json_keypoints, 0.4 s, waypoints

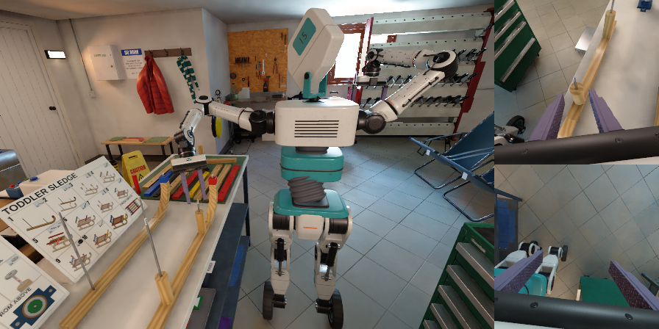R 320 -300 366, 0 0 -100, 0 -100 0, 128. L -291 444 151, -55 -31 -77, -50 87 0, 48. Base. Camera -974 122 602, 90 16 -40, 16 -99 -4
{"right": {"points": [319.6, -300.1, 486.1, 319.6, -226.0, 366.1, 319.6, -374.0, 366.0]}, "left": {"points": [-224.9, 482.1, 243.2, -308.1, 473.6, 150.7, -274.5, 414.9, 150.6]}, "base": [0.0, 0.0, 0.000]}

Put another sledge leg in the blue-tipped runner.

{"right": {"points": [319.7, -300.0, 486.4, 319.7, -225.9, 366.5, 319.7, -373.9, 366.4]}, "left": {"points": [-100.9, 503.6, 279.4, -178.2, 523.8, 183.8, -166.2, 457.2, 183.9]}, "base": [-0.2, 0.0, 0.000]}
